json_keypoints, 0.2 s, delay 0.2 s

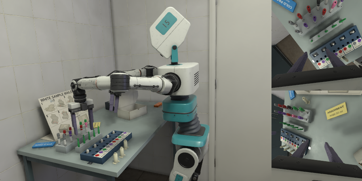R 512 67 139, -5 42 -91, 11 -90 -42, 71. L 473 449 141, 0 0 -100, -43 -90 1, 84. Base. Camera -274 1307 559, 43 -88 -19, -90 -42 -6
{"right": {"points": [518.1, 16.1, 247.7, 507.5, 107.7, 158.2, 517.2, 25.4, 119.6]}, "left": {"points": [473.5, 449.6, 260.9, 451.2, 402.1, 141.2, 495.3, 495.9, 140.6]}, "base": [0.0, 0.0, 0.000]}

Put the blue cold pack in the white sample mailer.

{"right": {"points": [518.2, 16.2, 247.7, 507.6, 107.6, 158.1, 517.3, 25.2, 119.6]}, "left": {"points": [473.2, 449.5, 261.1, 451.2, 402.0, 141.3, 495.3, 495.8, 140.9]}, "base": [3.6, -0.1, -0.215]}
